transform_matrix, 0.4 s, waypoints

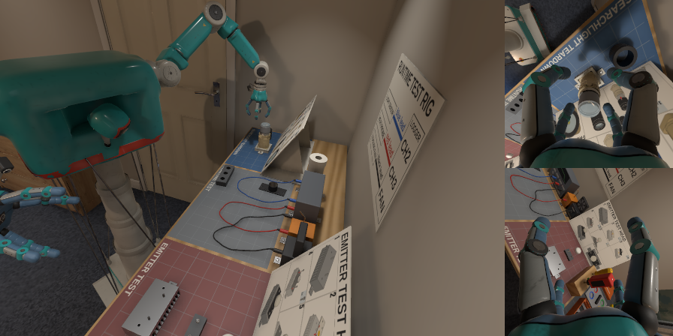R 464 -224 311, 60 72 -34, 79 -60 12, 126, tips 0 -73 123, 72 0 123, 0 72 123, -72 0 123. L 166 685 169, 0 -1 -100, -53 85 -1, 71, tips 0 42 123, 42 0 123, 0 -42 123, -42 0 123. Base. Camera 911 -224 664, -52 63 -58, 74 67 5
right matrix: 0.122 0.792 0.598 0.464 0.341 -0.599 0.724 -0.224 0.932 0.115 -0.343 0.311; gripper: 0.126; thumb: 0.000 -0.073 0.123; index: 0.072 0.000 0.123; middle: 0.000 0.072 0.123; ring: -0.072 0.000 0.123
left matrix: -0.846 -0.533 -0.001 0.166 -0.533 0.846 -0.012 0.685 0.007 -0.010 -1.000 0.169; gripper: 0.071; thumb: 0.000 0.042 0.123; index: 0.042 0.000 0.123; middle: 0.000 -0.042 0.123; ring: -0.042 0.000 0.123
base: 0.000 0.000 0.000

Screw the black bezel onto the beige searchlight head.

right matrix: 0.123 0.792 0.598 0.465 0.341 -0.599 0.724 -0.223 0.932 0.115 -0.344 0.311
left matrix: -0.704 -0.711 0.002 0.151 -0.711 0.704 -0.011 0.752 0.007 -0.009 -1.000 0.130; gripper: 0.072; middle: 0.000 -0.043 0.123; ring: -0.043 0.000 0.123
